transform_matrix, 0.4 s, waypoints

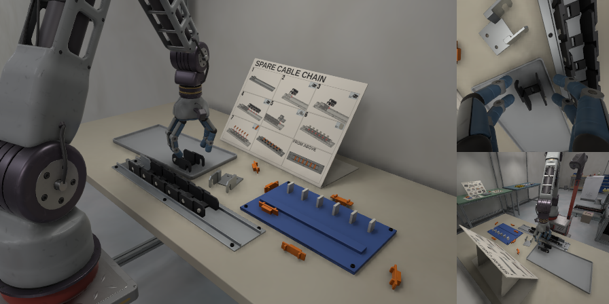R 747 161 916, 0 -1 -100, -95 30 0, 66, tips 18 -41 146, 18 41 146, -18 41 146, -18 -41 146. Base. Camera 154 -574 1341, 64 64 -42, 71 -70 3
matrix: -0.298 -0.954 0.000 0.747 -0.954 0.298 -0.007 0.161 0.007 -0.002 -1.000 0.916; gripper: 0.066; thumb: 0.018 -0.041 0.146; index: 0.018 0.041 0.146; middle: -0.018 0.041 0.146; ring: -0.018 -0.041 0.146
base: 0.000 0.000 0.000

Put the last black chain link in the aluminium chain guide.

matrix: 0.045 -0.999 0.002 0.760 -0.999 -0.045 -0.007 0.178 0.008 -0.002 -1.000 0.901; ring: -0.018 -0.042 0.146
